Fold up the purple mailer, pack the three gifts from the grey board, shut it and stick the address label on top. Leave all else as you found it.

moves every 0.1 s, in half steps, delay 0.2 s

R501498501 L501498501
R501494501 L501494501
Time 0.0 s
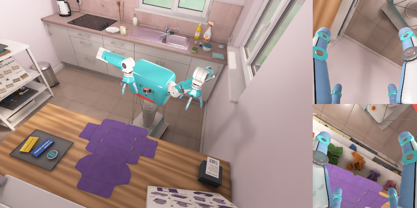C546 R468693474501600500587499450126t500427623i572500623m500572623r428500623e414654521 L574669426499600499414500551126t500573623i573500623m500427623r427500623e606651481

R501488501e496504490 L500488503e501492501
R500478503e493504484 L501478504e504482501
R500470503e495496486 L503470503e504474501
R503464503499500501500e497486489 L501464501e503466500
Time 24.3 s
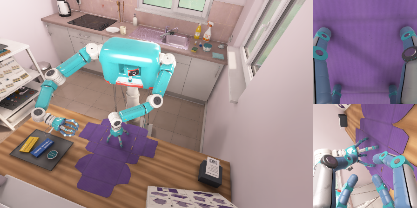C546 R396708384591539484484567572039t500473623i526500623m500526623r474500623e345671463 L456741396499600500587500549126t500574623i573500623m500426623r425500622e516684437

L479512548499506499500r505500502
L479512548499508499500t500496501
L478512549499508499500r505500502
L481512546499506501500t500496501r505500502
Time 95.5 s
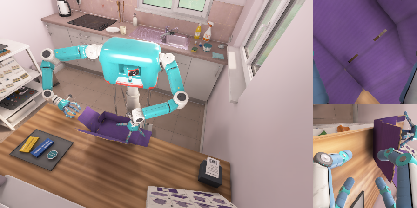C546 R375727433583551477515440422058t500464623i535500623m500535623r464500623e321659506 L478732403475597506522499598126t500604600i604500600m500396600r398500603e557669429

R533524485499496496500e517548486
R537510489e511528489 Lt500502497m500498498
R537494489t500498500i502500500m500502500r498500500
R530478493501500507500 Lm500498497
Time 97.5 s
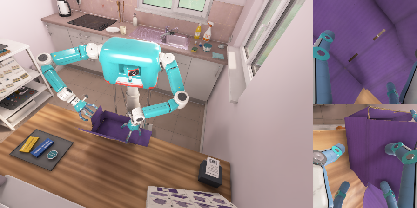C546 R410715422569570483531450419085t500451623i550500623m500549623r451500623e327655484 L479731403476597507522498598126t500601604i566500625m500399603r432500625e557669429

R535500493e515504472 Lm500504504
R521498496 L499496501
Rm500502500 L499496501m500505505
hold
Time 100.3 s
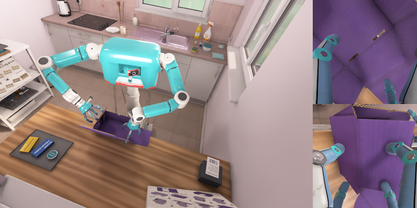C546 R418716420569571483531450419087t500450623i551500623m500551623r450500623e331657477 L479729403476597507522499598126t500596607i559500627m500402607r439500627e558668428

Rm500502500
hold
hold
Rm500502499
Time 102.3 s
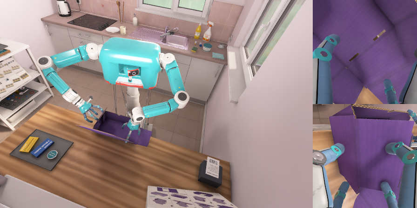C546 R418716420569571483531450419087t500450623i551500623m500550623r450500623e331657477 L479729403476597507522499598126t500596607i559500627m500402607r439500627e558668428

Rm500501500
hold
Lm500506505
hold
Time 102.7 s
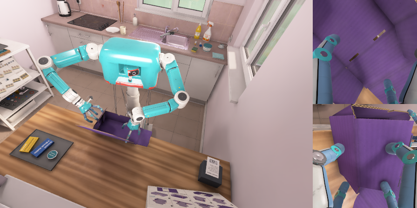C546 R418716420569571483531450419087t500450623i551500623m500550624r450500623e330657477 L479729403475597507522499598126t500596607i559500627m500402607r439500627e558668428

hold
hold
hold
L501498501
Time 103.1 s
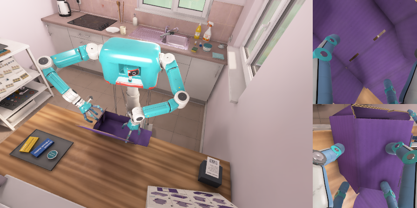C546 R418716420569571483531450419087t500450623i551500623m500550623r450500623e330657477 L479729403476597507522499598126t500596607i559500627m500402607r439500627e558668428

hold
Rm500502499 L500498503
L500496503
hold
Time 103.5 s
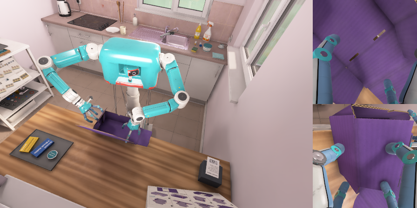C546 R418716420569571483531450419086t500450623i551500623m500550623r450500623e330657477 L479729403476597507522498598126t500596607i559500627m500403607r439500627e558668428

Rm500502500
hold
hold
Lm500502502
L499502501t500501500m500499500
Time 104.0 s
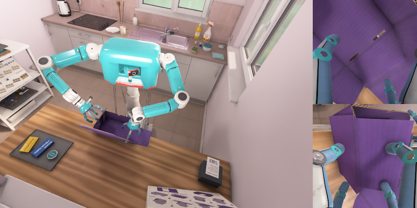C546 R418716420569571483531450419087t500450623i551500623m500550623r450500623e331657477 L479729403476597507522498598126t500596608i559500627m500403608r439500627e558668428

Ri499500500m500502501 Lt500502499i502500501m500498499r498500500
L501502501t500503498i503500500m500498498r497500499
Rm500501501
Lt500499500i505500498r496500498
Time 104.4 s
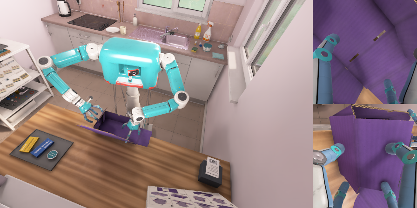C546 R418716420569571483531450419088t500450623i550500623m500551623r450500623e331657477 L479730403476597507522498598126t500598606i561500627m500401606r438500627e557668428

Lt500496503i499500500m500504504r502500500
Lt500497503
Rm500499500 Li497500500m500505505
Lt500498502
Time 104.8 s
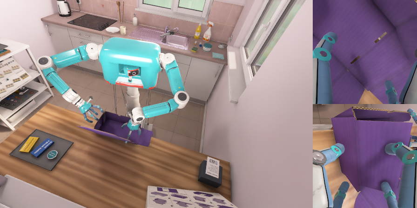C546 R418716420569571483531450419088t500450623i550500623m500552624r450500623e331657476 L479730403476597508522498598126t500598606i563500626m500400605r437500626e557669428

hold
Lm500503503
Rm500499500
hold
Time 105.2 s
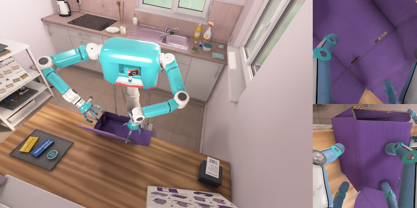C546 R418716420569571483531450419088t500450623i550500623m500551623r450500623e331657476 L479730403476597507522498598126t500598606i560500626m500401606r439500626e557668428

Rm500498500
hold
Rm500498499
Ri501500500
hold
Rm500501500
hold
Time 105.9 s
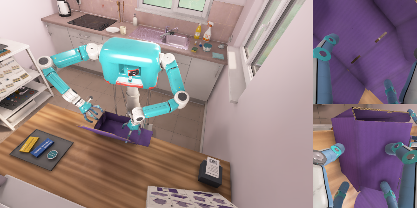C546 R418716420569571483531450419085t500450623i550500623m500549623r450500623e331657476 L479730403476597507522498598126t500598606i560500626m500401606r439500626e558668428

L499498501
L499496501
hold
hold
L499496501
Ri502500501 Lm500502502
L500494503
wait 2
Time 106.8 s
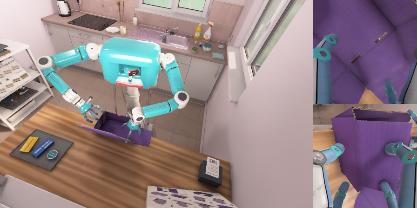C546 R418716420569571483531450419086t500450623i550500623m500550623r450500623e331657476 L479729403476597507522498598126t500598607i560500626m500402606r439500626e557668428

Ri501500500 Lm500501501
hold
Ri501500499
hold
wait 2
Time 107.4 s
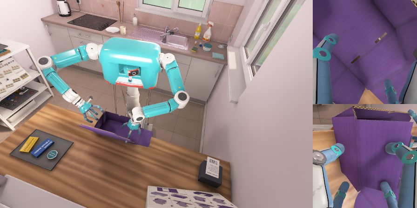C546 R418716420569571483531450419086t500450623i551500623m500550623r450500623e331657476 L479729403476597508522498598126t500597607i560500626m500402607r439500626e558668428

L500496503
hold
Rm500501501
hold
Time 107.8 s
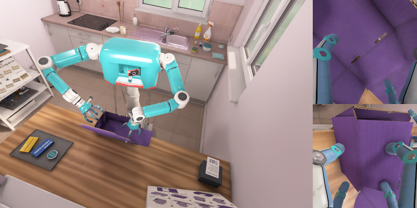C546 R418716420569571483531450419086t500450623i551500623m500550623r450500623e331657476 L479729404476597508522498598126t500597607i560500626m500402607r439500626e558668428

hold
Ri499500500
Rm500502500
L499496501
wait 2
Rm500502500 L500496503499500501500
L500494503
hold
Rm500502500 L499496501
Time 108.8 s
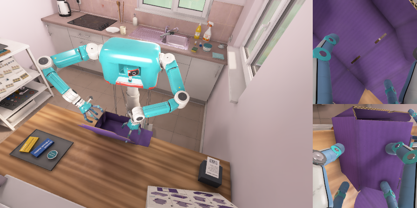C546 R418716420569571483531450419086t500450623i550500623m500550623r450500623e330657477 L479729404475597507522498598126t500597608i560500626m500402607r439500626e558668428

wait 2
Lt500499501
Rm500503499 Lt500496504i502500500m500503503r499500500
Lt500489509i506500499m500511509r495500499
Lt500487510i510500498m500516512r491500498
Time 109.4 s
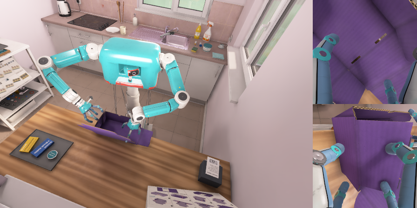C546 R418716420569571483531450419087t500450623i550500623m500550623r450500623e330657477 L479728404475597507521498598126t500596608i560500626m500402607r439500626e558668428

Rm500502500 Lt500483511i510500497m500522514r490500497
Lt500483510m500518511
Lt500484509m500516510
Lt500485507m500519509
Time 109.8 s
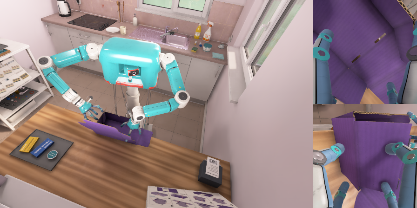C546 R418716420569571483531450419088t500450623i550500623m500551622r450500623e331657477 L479727403475597507522499598126t500587615i570500624m500411614r430500624e558668428

Ri501500501m500501501 Lt500487506m500522510
Lm500524510
Lt500488505m500524509
Lt500489504m500522508
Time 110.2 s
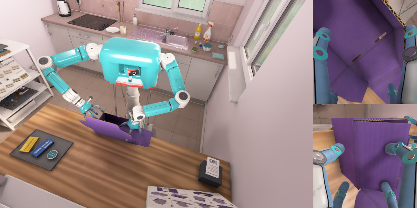C546 R418716420569571483531450419088t500450623i550500623m500551623r450500623e331657477 L479727403475597506521500598126t500577621i572500623m500417618r428500623e558667428

Ri499500500 Lt500490503m500516505
hold
Rm500501500 Lm500511504
R501500501500500500500m500500501 Lm500509503
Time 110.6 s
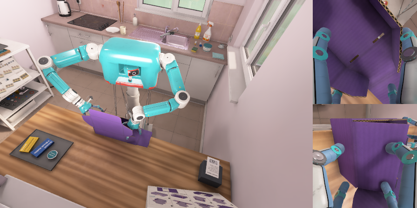C546 R418716420569571483531450419088t500450623i551500624m500551623r450500623e331657477 L479728404475597507522499598126t500572623i572500623m500431624r428500623e558668428

Rm500499500 Lt500493502m500508503
hold
R500498500 Lm500507502
Lm500506502
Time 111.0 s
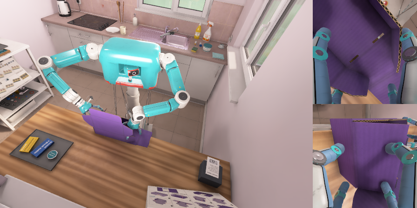C546 R418716420569570483531450419088t500450623i550500624m500551624r450500623e330657477 L479728404475597507522499598126t500572623i572500623m500431625r428500623e558668428

R506504500499500501500
R520514497496500507500 Lt500494503m500505502
R528522498493500513500t500501500i498500500m500497500r503500500 Lt500494502m500504501
R528522498494500517500t500505500i492500500m500491500r509500500 Lt500495502
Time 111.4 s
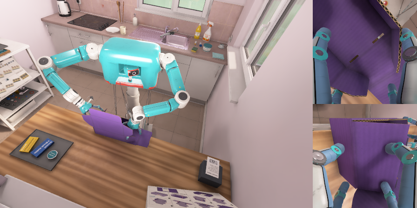C546 R419717420568571482531450419087t500450623i550500624m500551623r450500623e331657476 L479728404475597507522499598126t500571623i572500623m500431625r428500623e558668428

R523516498498500524500t500510499i486500499m500486499r515500499 Lm500503501
R514510497502502531500t500515498i480500497m500480497r520500497
R513506496505502534500t500499500i501500500m500503500r501500500 Lm500503501
R513504496505502534500r497500501 Lt500496502m500503501
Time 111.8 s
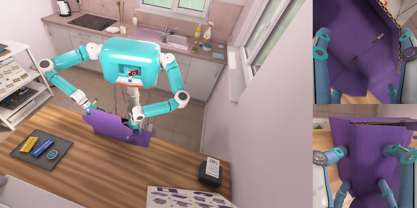C546 R424721419557580480539453421070t500456623i543500623m500540623r455500623e335658469 L479728404475597507522499598126t500571624i572500623m500430624r428500623e558668428

R511504497504504535500t500495501m500509501r497500501 Lm500503501
R507506499505504537500i507500501r499500500 Lt500496501
R506506500505504537500t500503500i496500500m500495500r504500500 Lt500496501m500502501
R503508500505504537500t500508499i488500499m500489499r510500499 Lt500497501
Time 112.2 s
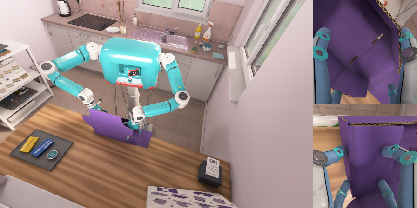C546 R426723419533593483547468418076t500454623i544500623m500544623r455500623e343655459 L479728404475597507522499598126t500572624i572500623m500429624r428500623e558668428

R503510500505504537500t500508499i487500499m500489499r511500499e560488453
R503508500505504537500t500509499i486500498m500489498r513500498
R504506499504504533500t500510499i487500498m500490498r514500498 Lt500497501
Rt500510499r514500498
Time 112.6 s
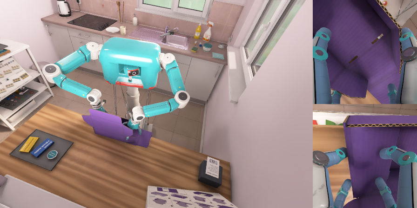C546 R426725419506599486551485415062t500459623i538500622m500534622r459500623e354653449 L479728404475597507522499598126t500572624i572500623m500427623r428500623e558668428

R503500500500500506500t500507499i495500500m500498500r510500498
R501498501t500505499i500500501m500502501r507500499 Lt500498501
Rt500503499i502500501m500505501r504500499
R503500500500500500500t500501500m500503501r502500500
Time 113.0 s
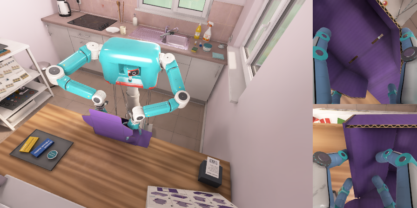C546 R425726419495599487551492414051t500462623i532500622m500527621r463500623e361652445 L479728404475597507522499598126t500572624i572500623m500427623r428500623e558668428

R503504503497502508500i501500500m500499500r501500500
R501508504495502518500i499500501m500500501r503500500
R501510504497502523500t500507499i493500499m500494499r510500498
R500512506497504520500t500511497i487500497m500488496r517500495 Lt500497500
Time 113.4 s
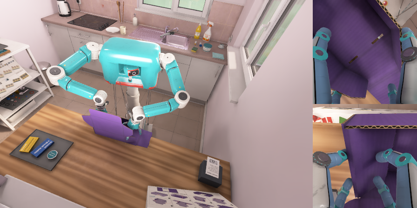C546 R425727419488598486551494414054t500462623i532500622m500529622r462500623e364652443 L479728404475597507522499598126t500573623i572500623m500427623r428500623e558668428

R498512507494504514500t500514496i483500495m500483494r521500494
R500510506493502510500m500488495
R501510504491500508500t500512497i487500496m500490497r518500495 Lt500498501
R503508506491500506500t500511498r517500495
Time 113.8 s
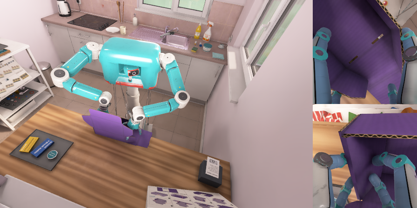C546 R424729420477596483549497413033t500470621i522500620m500516618r470500621e369653441 L479728403475597507522499598126t500572623i572500623m500427623r428500623e558668428

R501508507493500504500i494500499m500495499
R501508507493500504500i498500500
R501506507491500503500i500500501m499495498
R501506510493500501500
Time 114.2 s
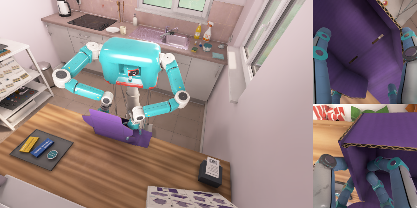C546 R423730420472593477549493413022t500476620i513500618m500512617r477500621e371654441 L479728403475597507522499598126t500573623i572500623m500427623r428500623e558668428

R500504511494500500500t500507498i492500497m499490496r514500495
R500504508494500500500i491500497m499490496r513500496
R500502506t500506499i492500497m499490496r512501496 Lt500497502m500505502
Rt500506499m499490495r512501496
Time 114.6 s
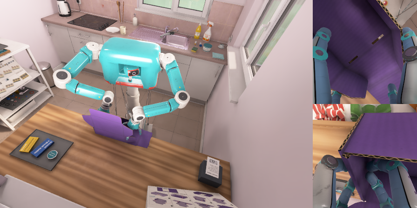C546 R423731421470591471549489413016t500480620i510500617m500509617r481500620e371655441 L479728403475597507522499598126t500573623i572500623m500427623r428500623e558668428

R500502506500500500500r512501496
Rt500504498i496500498m499492496r510501496 Lm500505501
Rt500502500i499501500m499495498r507502498
Rt500498501i503501502m499499500r502502500
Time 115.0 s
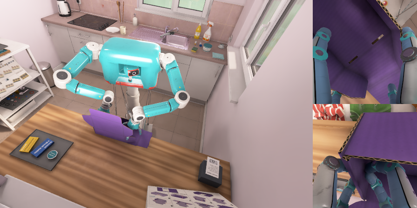C546 R423731421470590470549487414014t500481621i509500617m500509617r481500621e371655441 L479728403475597507522499598126t500573623i572500623m500427623r428500623e558668428

R499502504501498499500t500503499i498501499m499492496r508502497 Lt500496501
R499502504501496496500t500510495i488501492m500484489r518502490 Lm500504502
R497500506499496493500t500516492i482500488m500478483r525502485
R497500506497496491500t500515492i483500488m500478482r525502485 Lm500504502
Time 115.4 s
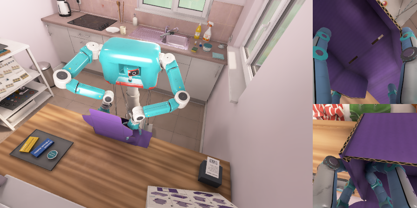C546 R423731421471591469549487414015t500481621i509500618m500509618r481500621e371655441 L479728404475597507522498598126t500573623i572500623m500428623r428500623e558668428

R497500506496496493500i482500487m500477481r524502485
R497500506496496493500r524503485
R494500506497496491500i482501487r524503485
R494500506497498491500t500513493i482501487m500477480r524503485
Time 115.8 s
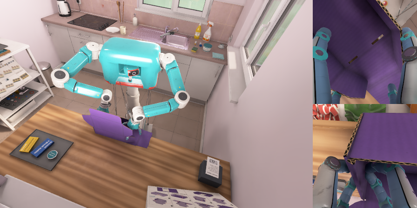C546 R423731422477591465551481416012t500483620i508500617m500508617r482500621e368655442 L479728404475597507522499598126t500573623i572500623m500427623r428500623e558668428

R494500506496498493500i482501487r523503486
R496498504497496494500i482501487r523503486 Lm500505502
R496498504497496494500i482501487r523504486
R496498504496496493500t500512494i482502487r523504486
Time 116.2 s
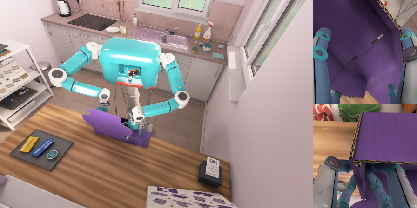C546 R422731422484591462552475418012t500483620i508500617m500508617r483500621e364655444 L479728404475597507522498598126t500573623i572500623m500427623r428500623e558668428

R496498504496496493500i482502486m500477479r523504486 Lm500504502
Rt500514491i483500487m500481486r525500483
hold
hold
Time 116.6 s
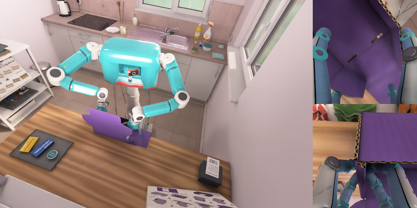C546 R422731423490591460552470420011t500483620i508500617m500508617r483500621e360655446 L479728404475597507522498598126t500572623i572500623m500428623r428500623e558668428

L503500500499502496500t500496501i496500501m500505502r504500501
L507500499499502493500t500490503i485500504m500515504r515500504
L510502499497502491500t500483504i475500505m500525505r525500505
L510502499496502493500t500482504i474500504m500527504r526500504
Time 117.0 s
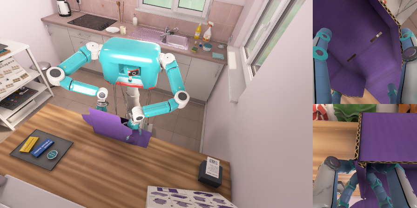C546 R422731423490591460552470420011t500484619i508500617m500508618r483500621e360655446 L479728403477597507523498597126t500571623i570500624m500429624r430500624e557668428

L506500500497502494500t500484502i480500501m500523502r520500501
L507500502499502493500t500487500i487500499m500517500r512500499
L508502500497504491500t500488499i492500498m500512499r508500498
L507502499496504493500t500488497i485500492m500519493r515500492
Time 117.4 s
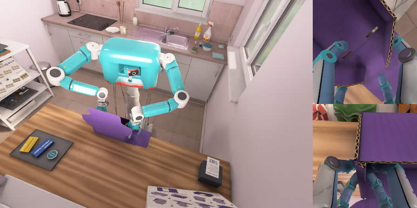C546 R422731423490591460552470420011t500484619i508500617m500508618r483500621e360655446 L481729403483598505524499597092t500555627i542500628m500451628r458500628e557667428

L507500499496502493500t500484495i491500494m500514494r509500494
L507500499496502493500t500491497i498500497m500505497r502500497
Lt500503501i506500503m500494502r494500503
L499498501t500501503i498500506m500499503r502500506
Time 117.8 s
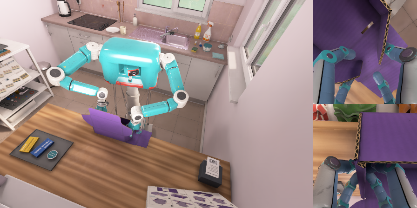C546 R422731423490591460552470420011t500484619i508500617m500508618r483500621e359655446 L483730402489599503526500597061t500540623i529500622m500466623r471500622e556666427

L497500503t500501502i498500504m500500502r502500504
Lt500497501i495500502m500503501r505500502
L497500503501500499500t500500501i499500500m500501500r501500500
L496500504t500494500i495500501m500506499r505500501
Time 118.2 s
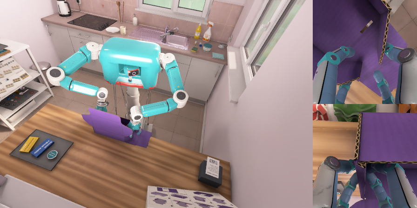C546 R422731423490591460552470420011t500484619i508500617m500508618r483500621e359655446 L483730402490599502527500596067t500543626i530500627m500462626r469500627e555666427

L494500503t500503500i504500500m500498501r496500500
L493500504499500501500t500491499i497500501m500509499r503500501
L482500507501500507500t500500499i501500499m500501500r499500499
L469498511504500513500t500490499i493500500m500510498r507500500
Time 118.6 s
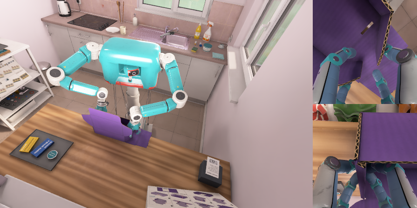C546 R422731423490591460552470420011t500484619i508500617m500508618r483500621e359655446 L482731402490599503527500596064t500541626i530500628m500464626r470500628e554666427

L462498512504500513500t500502500i501500499m500499500r499500499
L459496512503500514500t500513501i511500499m500488502r489500499
L459496512503500514500t500521501i515500498m500480503r485500498e486506500
L460496514503500511500t500520500i512500499m500479502r488500499
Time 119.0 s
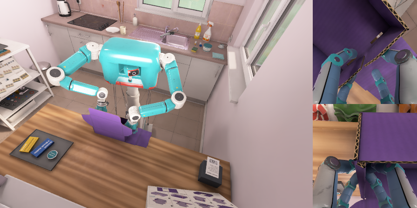C546 R422731423490591460552470420011t500484619i508500617m500508618r483500621e359655446 L476731404482598505527500596054t500537625i527500627m500469625r473500627e553668427

L460496514503500509500t500516499m500483501
L460496514501500507500t500511499m500488500
L476498507
Lt500503499m500496499
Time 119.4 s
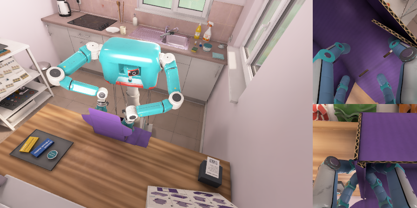C546 R421731423490591460552470420011t500484619i508500617m500508618r483500621e359655446 L466731407474596507526500596099t500559626i541500626m500447629r459500626e548670427

Lt500498497i510500497m500486494r490500497
Lt500496497m500492494
Rt500512493i485500489m500483488r523500485 L499492501t500494498m500496496
Rt500509496i488500493m500487492r519500489 L490476504495500489500m500501497
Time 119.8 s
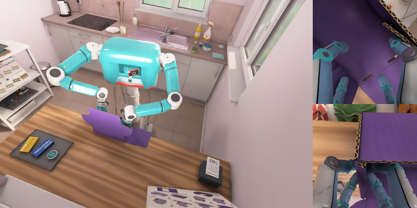C546 R422731423490591460552470420011t500484619i508500617m500508618r483500621e359655446 L465731407474596507527500596096t500556625i545500625m500446627r455500625e547670427

Rt500507497i491500495m500490494r516500491 L482458507490498479500t500496500i498500500m500495499r503500500
Rt500506497i493500496m500491495r514500492 L484448510485498484500t500492500i490500500m500502500r510500500
Rt500505498i494500497m500493496r513500494 L494446514477500494500t500489499i485500499m500508500r515500499
Rt500504498i496500497m500494497r512500494 L504450516475500502500t500494499i490500499m500508500r509500499
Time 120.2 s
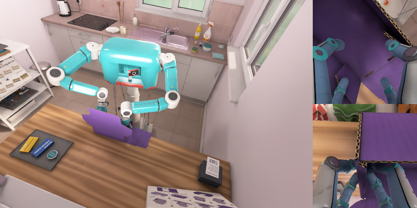C546 R422731422490591460552470420012t500483620i508500618m500508618r483500621e360655446 L463725408483599503526502597089t500549624i549500623m500447624r451500623e542666425

Ri496500498m500495497r511500495 L504452516474500508500t500504500i506500500m500502499r494500500
Rt500504498i497500498r510500495 L494468511480506511500t500507500
Rm500496497 L486486503490512513500t500503500i506500500m500500499r494500500
Rt500503499m500496498r509500496 L483496500496514515500i501500500
